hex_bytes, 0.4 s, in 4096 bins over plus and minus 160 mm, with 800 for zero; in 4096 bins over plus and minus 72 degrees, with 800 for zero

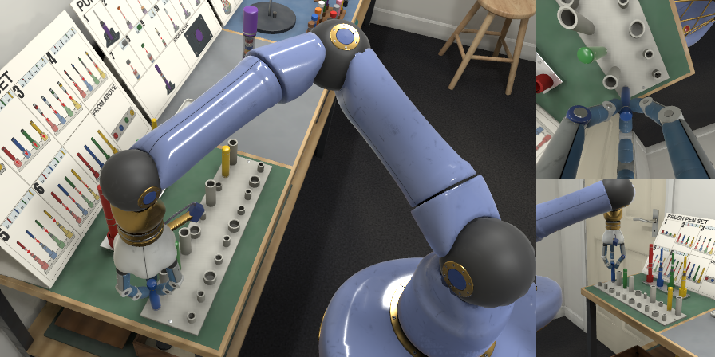R -130 717 394, -1 100 0, 22 0 -98, 12, tips 0 -14 147, 12 7 148, -13 7 147. Base. Camera 801, 6 75 66, 100 -7 0

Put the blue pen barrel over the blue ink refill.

7CC6E950C800800800FFF8008277EB7BC7D67CB8467D77D7800800800
